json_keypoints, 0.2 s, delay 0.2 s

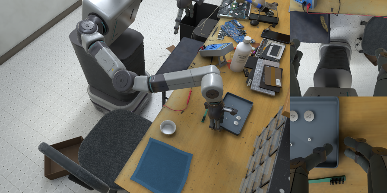R 893 -318 779, 31 3 -95, 1 -100 -3, 20, tips 0 -19 145, 12 17 147, -12 18 146. L 565 -26 1022, 0 0 -100, 0 -100 0, 126, tips 0 75 145, 12 -74 147, -12 -74 147. Camera 902 -843 1609, -36 48 -80, 85 52 -8
{"right": {"points": [856.3, -321.3, 893.1, 893.3, -298.2, 779.6, 893.5, -337.9, 778.5], "thumb": [0.0, -19.2, 145.1], "index": [11.5, 17.3, 146.7], "middle": [-11.5, 17.8, 146.5]}, "left": {"points": [565.2, -26.7, 1141.9, 565.0, -99.4, 1021.7, 565.0, 46.7, 1022.1], "thumb": [0.0, 75.1, 145.4], "index": [11.5, -74.0, 146.6], "middle": [-11.5, -74.0, 146.6]}}

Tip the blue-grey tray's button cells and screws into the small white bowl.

{"right": {"points": [854.7, -319.0, 896.6, 892.1, -296.7, 783.0, 891.1, -336.8, 781.9], "thumb": [0.0, -19.1, 145.0], "index": [11.5, 17.9, 146.8], "middle": [-11.5, 18.7, 146.7]}, "left": {"points": [565.1, -26.7, 1141.9, 564.9, -99.5, 1021.8, 564.9, 46.6, 1022.1]}}
